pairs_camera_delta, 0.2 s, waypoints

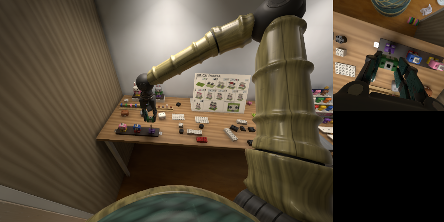R -100 37 686, 1 75 66, -100 -4 6, 43. Base. Head -16 41. Camera 1377, 0 -75 -66

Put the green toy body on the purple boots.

position x=-1 y=+1 z=+0 grip=-12 | base forward=+0 left=+0 turn_left=+0.0 | head pan=+0.2 tilt=+0.0
